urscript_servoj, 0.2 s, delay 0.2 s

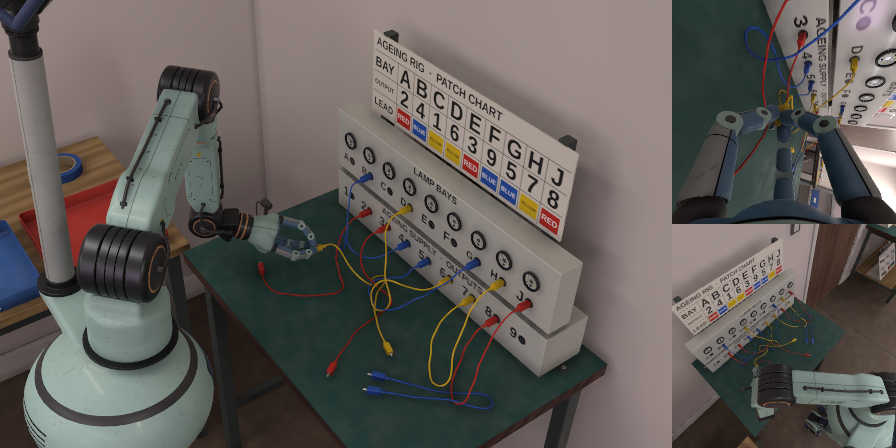R joints -45 62 111 77 -70 34, 474 182 840, 79 -48 -38, -7 -69 72, 4, tips 0 -14 146, 2 1 144, -12 7 145. Torso joints 312. Base. Camera -317 -1074 2090, 44 64 -63, 82 -57 0
servoj([-0.7805, 1.0882, 1.9318, 1.3476, -1.2274, 0.5987])
rq_move(247)
set_thumb([0.000, -0.014, 0.146])
set_index([0.002, 0.001, 0.144])
set_middle([-0.012, 0.007, 0.145])
set_torso([0.312])
set_base([0.000, 0.000, 0.0000])

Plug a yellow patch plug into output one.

servoj([-0.8630, 1.2351, 1.4240, 1.8643, -1.3135, 0.5060])
rq_move(255)
set_thumb([0.000, -0.008, 0.143])
set_index([0.004, 0.000, 0.144])
set_middle([-0.007, 0.000, 0.142])
